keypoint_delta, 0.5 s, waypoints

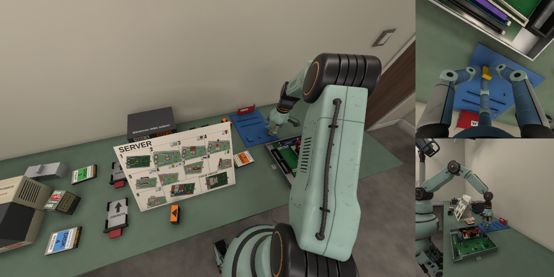R 355 648 558, 0 100 0, -97 0 -24, 19, tips 0 -17 146, 15 8 147, -15 9 146. Base. Camera 695, 0 79 61, 100 0 0

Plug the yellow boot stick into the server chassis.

R500500500485499496515499504t500508500i494497500m505496500 B500500500
